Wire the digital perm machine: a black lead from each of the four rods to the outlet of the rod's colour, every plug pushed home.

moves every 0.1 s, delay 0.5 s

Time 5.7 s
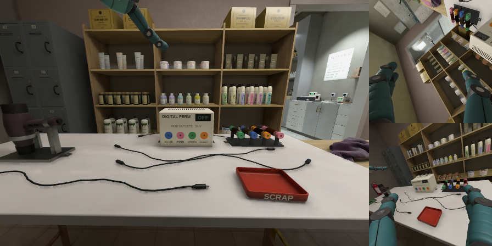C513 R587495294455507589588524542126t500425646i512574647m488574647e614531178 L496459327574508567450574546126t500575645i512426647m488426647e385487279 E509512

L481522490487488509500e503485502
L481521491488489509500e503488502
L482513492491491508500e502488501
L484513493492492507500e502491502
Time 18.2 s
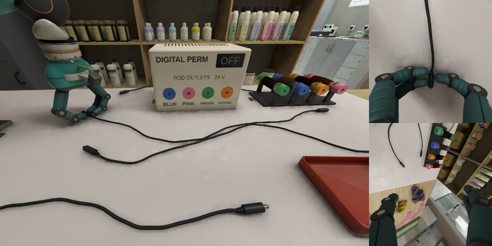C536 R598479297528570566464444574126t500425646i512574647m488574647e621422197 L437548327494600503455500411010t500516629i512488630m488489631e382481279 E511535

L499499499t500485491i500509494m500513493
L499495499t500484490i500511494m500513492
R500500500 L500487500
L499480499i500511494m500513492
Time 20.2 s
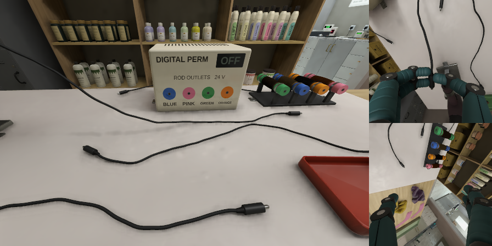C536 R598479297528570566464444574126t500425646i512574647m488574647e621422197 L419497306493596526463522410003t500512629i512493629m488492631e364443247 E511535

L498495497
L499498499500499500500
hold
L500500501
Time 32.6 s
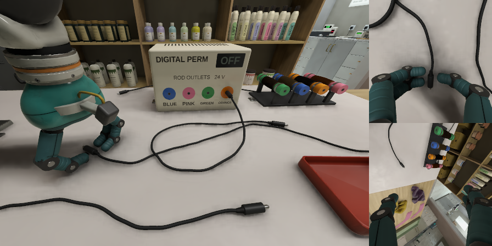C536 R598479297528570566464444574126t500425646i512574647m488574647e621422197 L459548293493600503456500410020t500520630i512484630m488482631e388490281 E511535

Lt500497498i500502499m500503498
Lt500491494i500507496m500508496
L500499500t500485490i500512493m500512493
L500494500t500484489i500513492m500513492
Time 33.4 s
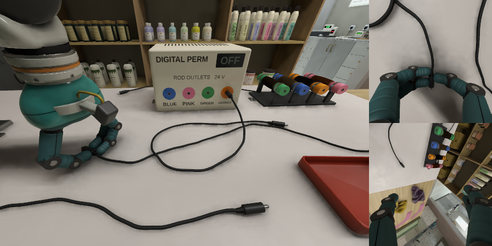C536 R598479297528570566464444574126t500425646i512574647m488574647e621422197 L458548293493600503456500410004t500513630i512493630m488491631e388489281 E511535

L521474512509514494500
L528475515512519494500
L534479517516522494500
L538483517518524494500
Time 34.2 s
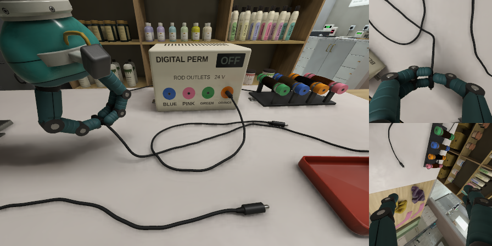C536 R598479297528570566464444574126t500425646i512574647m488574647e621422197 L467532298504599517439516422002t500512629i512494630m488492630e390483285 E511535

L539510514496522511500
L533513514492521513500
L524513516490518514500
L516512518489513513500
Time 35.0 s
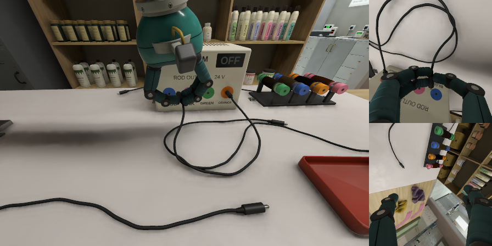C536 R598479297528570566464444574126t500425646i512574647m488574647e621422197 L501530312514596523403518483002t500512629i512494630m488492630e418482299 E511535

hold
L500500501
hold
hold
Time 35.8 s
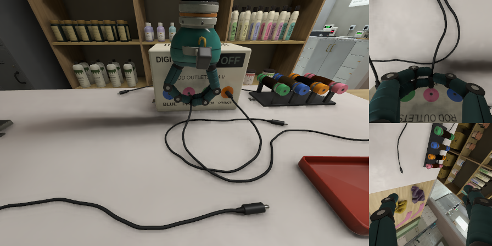C536 R598479297528570566464444574126t500425646i512574647m488574647e621422197 L506535320499600508400500497002t500512629i512494630m488492630e432481301 E511535

L499501506
L499500507
L500500506
L500500506
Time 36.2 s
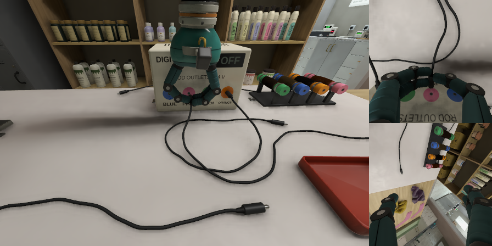C536 R598479297528570566464444574126t500425646i512574647m488574647e621422197 L506535320500600508400500497002t500512629i512494630m488492630e432481301 E511535

L500500506
L499500506
L499500506
L499500509
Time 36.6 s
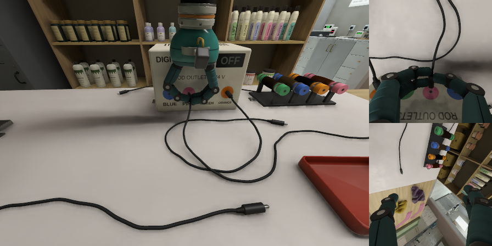C536 R598479297528570566464444574126t500425646i512574647m488574647e621422197 L505535323500600508400500497002t500512629i512494630m488492630e432480301 E511535

L499500511
L499499512
L498499513
hold
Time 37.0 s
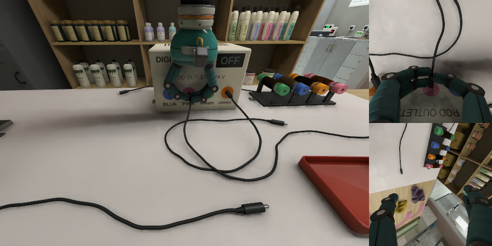C536 R598479297528570566464444574126t500425646i512574647m488574647e621422197 L505535325500600508400500497002t500512629i512494630m488492630e432480301 E511535

hold
hold
L499500506
L499500502
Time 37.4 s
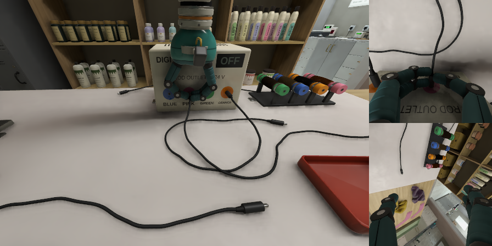C536 R598478297528569566464444574126t500425646i512574647m488574647e621422197 L505535327500600508400500497002t500513629i512494630m488492630e433480302 E511535

L499500500
L500500498
hold
hold
L500500499499500500500i500512493
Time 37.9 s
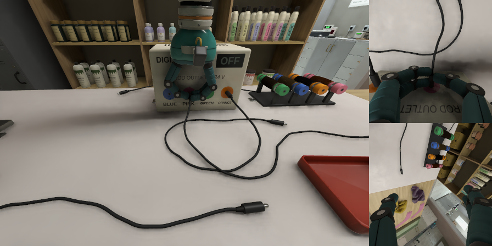C536 R598478297528569566464444574126t500425646i512574647m488574647e621422197 L505535327500600508400500497002t500513629i512494630m488492631e433480302 E511535

Lt500492495i500504496m500505495
Lt500506499i500489500m500490499
Lt500517501i500477501m500483500
Lt500520501i500477501m500483501
Lt500515502m500484501
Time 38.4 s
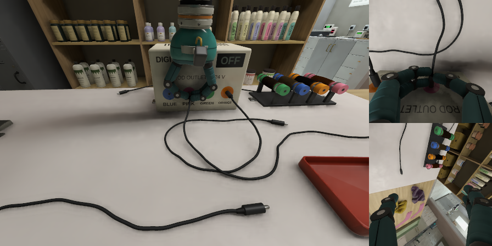C536 R598479297528570566464444574126t500425646i512574647m488574647e621422197 L505535326500600509400500496002t500512629i512494630m488492631e432480301 E511535

Lt500507501m500491500
hold
hold
Lt500499499
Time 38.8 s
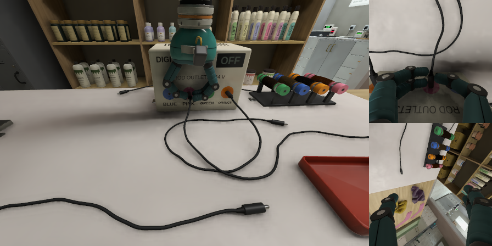C536 R598479297528570566464444574126t500425646i512574647m488574647e621422197 L505535326500600508400500496017t500518629i512485630m488484630e433480301 E511535

L500500499
L500498498
L500495496
L499490493e496492501
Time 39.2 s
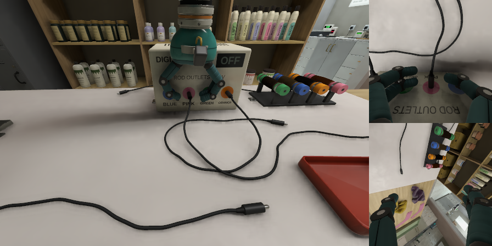C536 R598479297528570566464444574126t500425646i512574647m488574647e621422197 L505535326500600508400500496046t500533631i512469630m488470631e433480301 E511535

L497486489501498499500
L489483485501494498500
L479482483501489497500
L467483483502482496500
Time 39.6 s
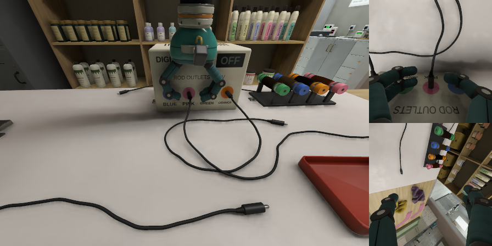C536 R598479297528570566464444574126t500425646i512574647m488574647e621422197 L505535326500600508400500496046t500532630i512469630m488469631e432480301 E511535

L458486484503477495500
L453487488503474494500
L451488491502471494500
L453490496502469494500
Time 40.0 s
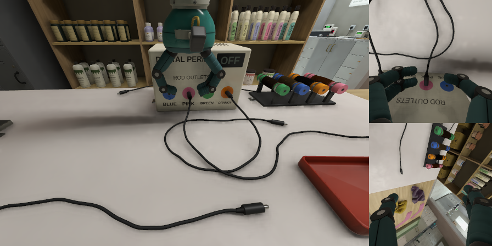C536 R598479297528570566464444574126t500425646i512574647m488574647e621422197 L503529321501600509400502492046t500532630i512469630m488469631e428477301 E511535

L457493501501469495500
L460496507501469495500
L464498512500469496500
L467501517500469496500e480493485
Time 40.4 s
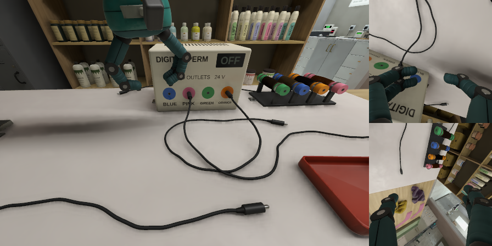C536 R598479297528570566464444574126t500425646i512574647m488574647e621422197 L483522314505599515411511457046t500532630i512469630m488469631e409476297 E511535

L471503523499470496500e486494488
L475506529499470496500
L479508533499470496500
L482512538498470497500
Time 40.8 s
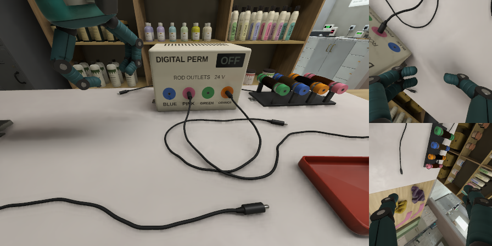C536 R598479297528570566464444574126t500425646i512574647m488574647e621422197 L465519316506598519441518421046t500532630i512469630m488469631e391473287 E511535

L485513544497469498500
L490515549495469499500
L494517553494470499500
L497518550494472500500
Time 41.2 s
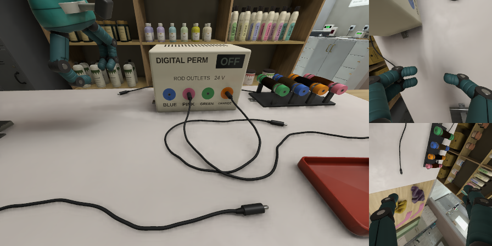C536 R598479297528569566464443574126t500425646i512574647m488574647e621422197 L453521327503598518483519403046t500532630i512469630m488469631e384472282 E511535

L499517543495475501500
L501516535495478502500
L502515527494482502500
L502513516495488502500
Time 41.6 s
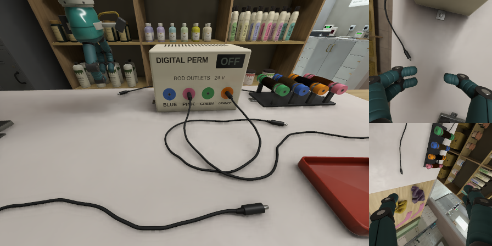C536 R598479297528570566464444574126t500425646i512574647m488574647e621422197 L447526343500599513524512404046t500532630i512469630m488469631e391476287 E511535

L501510507497493502500
L500507502
L500504500
L500503500
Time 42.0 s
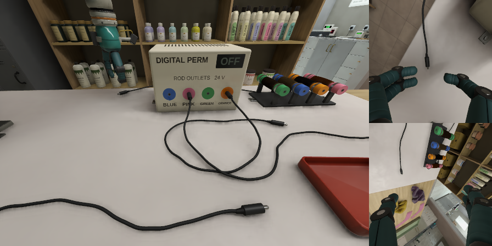C536 R598479297528570566464444574126t500425646i512574647m488574647e621422197 L447535363497600500561502421046t500532630i512469630m488469631e410479296 E511535

hold
hold
hold
L501506500i500501500m500502500
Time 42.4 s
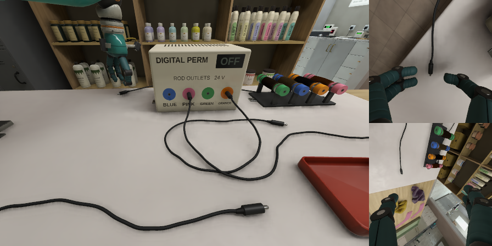C536 R598479297528570566464444574126t500425646i512574647m488574647e621422197 L447539366495600495569500427046t500532630i512469630m488469631e422479300 E511535

L501512500t500497500i500505500m500505500
L502516500500501500500
L502516501t500495500i500505500m500505500
L501514500t500495499i500505500m500505500
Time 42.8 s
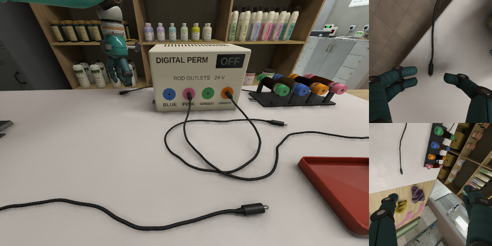C536 R598479297528570566464444574126t500425646i512574647m488574647e621422197 L447540366495600495568500427046t500532630i512469630m488469631e421480300 E511535

L500510500i500505500m500505500
L500506500t500497500i500505500m500505500
Lt500497500i500505500m500505500
Lt500497500i500504500m500505500
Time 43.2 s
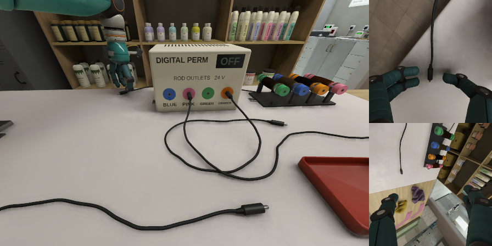C536 R598479297528570566464444574126t500425646i512574647m488574647e621422197 L448545367495600496568500426039t500530630i512473630m488473630e423482299 E511535

Lt500496500i500504501m500505500
Lt500496500i500504501m500505500
L500501500t500496500i500504501m500505500
Lt500496500i500504501m500505500
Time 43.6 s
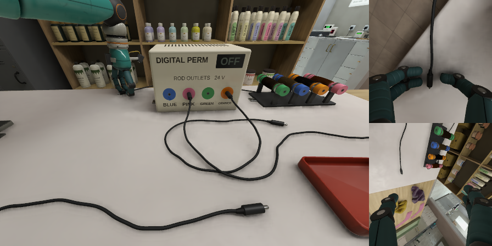C536 R598479297528570566464444574126t500425646i512574647m488574647e621422197 L448548367495600496568500427029t500525629i512479630m488479630e424484299 E511535

Lt500496500i500504501m500505500
Lt500496500i500504501m500505500
Lt500496500i500504501m500505500
Lt500496500i500504501m500505500
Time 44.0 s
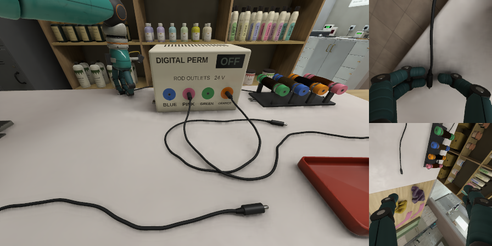C536 R598479297528570566464444574126t500425646i512574647m488574647e621422197 L448548367495600496568500427020t500521629i512483630m488484630e424484299 E511535

Lt500501500i500504501m500499500
Li500505501
L500501500t500496498i500502499m500504498
L500499500t500489494i500506496m500510495
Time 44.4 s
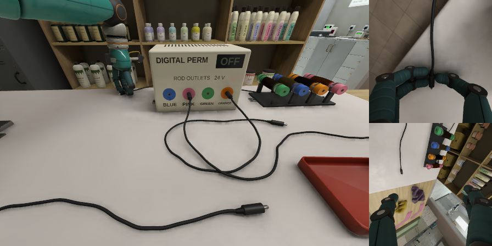C536 R598479297528570566464444574126t500425646i512574647m488574647e621422197 L448548367495600496568500427009t500516629i512489630m488491631e424484299 E511535

L500495500t500484490i500509493m500514492
L499487500t500484490i500511493m500514492
L497481498t500485491
L490477495501500500500e477489498
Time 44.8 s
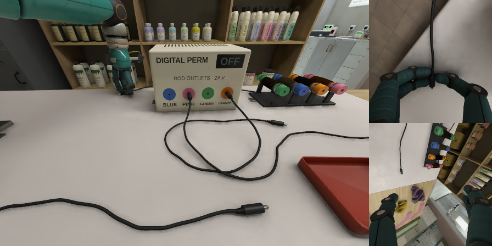C536 R598479297528570566464444574126t500425646i512574647m488574647e621422197 L448548367495600496568500427007t500516629i512492630m488491631e424484299 E511535

L482476492503499500500
L472475488505498499500t500485490
L463474484506498499500
L456473481506497500500
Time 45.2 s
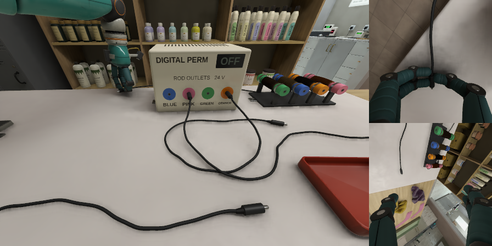C536 R598479297528570566464444574126t500425646i512574647m488574647e621422197 L448546367495600496568500426003t500513629i512493629m488493630e423483299 E511535

L452472479507497500500
L451472479508497500500
L451472478508497501500
L451473478507497502500e461474462
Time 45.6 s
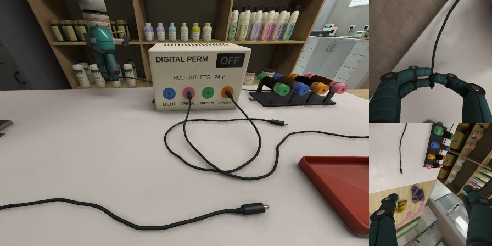C536 R598479297528570566464444574126t500425646i512574647m488574647e621422197 L438534363496600502569504428003t500513629i512493629m488492631e409479296 E511535

L451473479507498503500
L450474479507497503500
L451476478506497504500
L452475479506497504500
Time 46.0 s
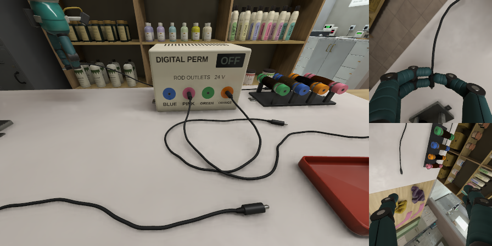C536 R598479297528570566464444574126t500425646i512574647m488574647e621422197 L417522354495599513572513432003t500513629i512493629m488492631e386473283 E511535

L451475479506497505500
L451476478506497505500
L451477478506497506500
L451477479505496506500
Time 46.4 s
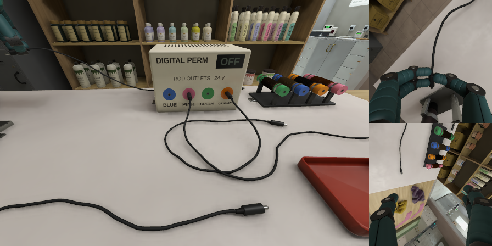C536 R598479297528570566464444574126t500425646i512574647m488574647e621422197 L395511345490597524574524437003t500513629i512493629m488492631e370462266 E511535

L451478479505496506500
L451479479504496507500
L452479478504497508500
L452480478504496508500e508481475
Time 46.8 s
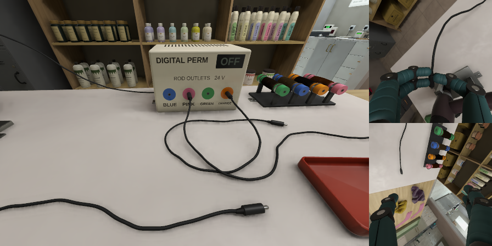C536 R598479297528570566464444574126t500425646i512574647m488574647e621422197 L374500336481593532575535444003t500513629i512493629m488492631e364446247 E511535

L451481478504496508500
L451482479503496508500
L451481479503496508500
L451482480503496508500
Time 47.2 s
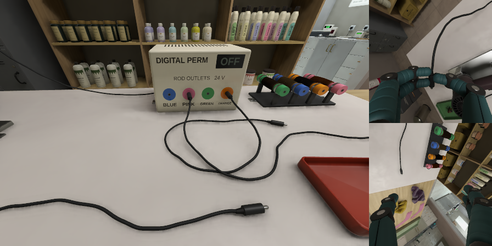C536 R598479297528570566464444574126t500425646i512574647m488574647e621422197 L352491327470588538574546451003t500513629i512493629m488492631e366430232 E511535

L452483479502496508500
L452485479502495508500
L452485479502495509500
L453486480502496509500
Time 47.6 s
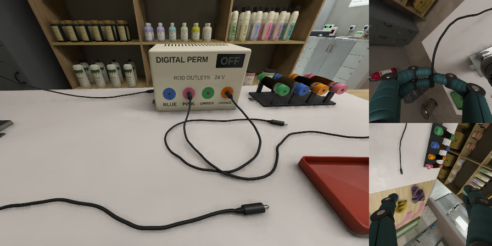C536 R598479297528570566464444574126t500425646i512574647m488574647e621422197 L333483319459582540571556457003t500513629i512493629m488492631e369423223 E511535

L455486481501496508500
L461489484501496507500
L469492487501497505500
L479494491501498504500
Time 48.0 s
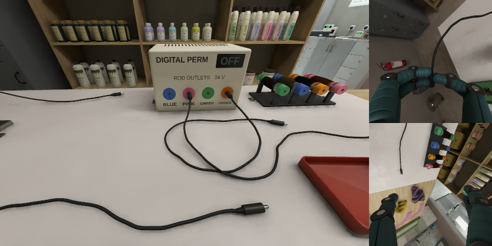C536 R598479297528570566464444574126t500425646i512574647m488574647e621422197 L309475309445574540565567465003t500513629i512493629m488492631e371421218 E511535

L488496495
L495499498
L498500499500500501500
hold
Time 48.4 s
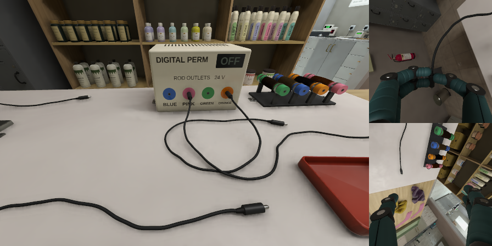C536 R598479297528570566464444574126t500425646i512574647m488574647e621422197 L292470302436567538560574470003t500513629i512493629m488492631e370422218 E511535

hold
hold
hold
L505501502499501499500
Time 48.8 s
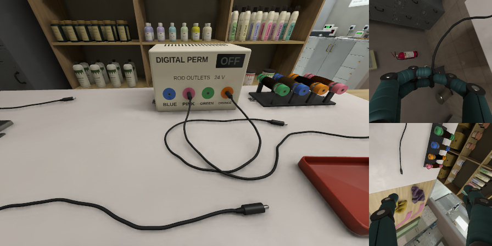C536 R598479297528570566464444574126t500425646i512574647m488574647e621422197 L285468300433564538558576471003t500513629i512493629m488492631e370423218 E511535

L511501504497502498500
L520502506495505497500
L528504509493508496500
L538506512490511494500
L546508514488513493500
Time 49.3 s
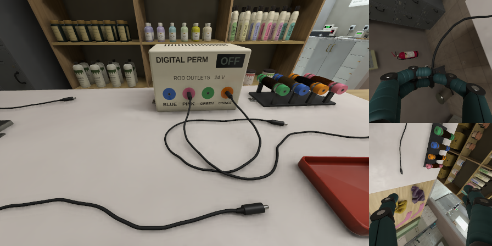C536 R598479297528570566464444574126t500425646i512574647m488574647e621422197 L285468299433564538557577471003t500513629i512493629m488492631e370422218 E511535

L550508515488514493500
L552509515487515492500
L551510514487516492500
L552510514488516492500
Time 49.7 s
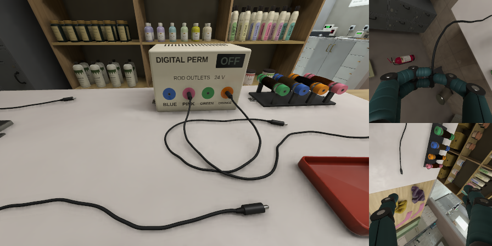C536 R598479297528570566464444574126t500425646i512574647m488574647e621422197 L296470303440570538558571459003t500513629i512493629m488492631e370422217 E511535

L552510513489516493500
L552511512489516494500
L552511511490516495500
L552512511491517495500
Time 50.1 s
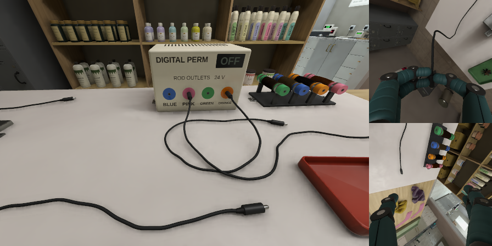C536 R598479297528570566464444574126t500425646i512574647m488574647e621422197 L315473308453581535554558438003t500513629i512493629m488492631e371421218 E511535

L553512510492518496500
L553512510493517497500
L553513509494517498500
L553514508496517498500
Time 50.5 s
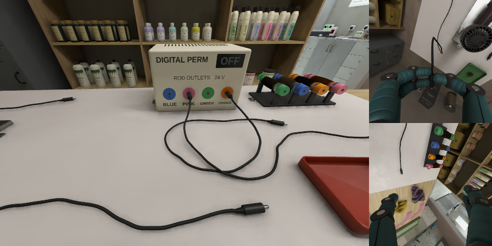C536 R598479297528570566464444574126t500425646i512574647m488574647e621422197 L341478314471591529538539416003t500513629i512493629m488492631e369423222 E511535

L554514507497517499500
L554514506498518500500
L554514506498518500500
L553514505499517500500
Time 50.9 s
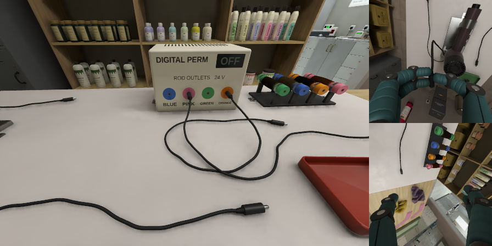C536 R598479297528570566464444574126t500425646i512574647m488574647e621422197 L365483318482595524516527405003t500513629i512493629m488492631e367427228 E511535

L553515504500517500500
L554516503500518500500
L555516503499518500500e505530538
L555516503500517500500e511530539
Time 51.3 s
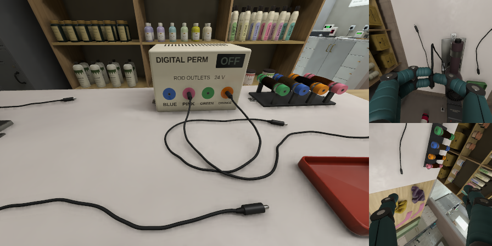C536 R598479297528570566464444574126t500425646i512574647m488574647e621422197 L388489320489596524490523403003t500513629i512493629m488492631e365434236 E511535

L555516502500517501500e515530540
L555517500500518501500
L555518499500518500500
L555517499501518500500
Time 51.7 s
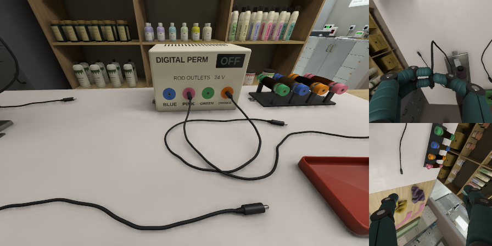C536 R598479297528570566464444574126t500425646i512574647m488574647e621422197 L409495321494597525468522408003t500513629i512493629m488492631e364446249 E511535

L555518498501518501500
L554518498500517501500
L555519497499517501500
L555519496499517501500
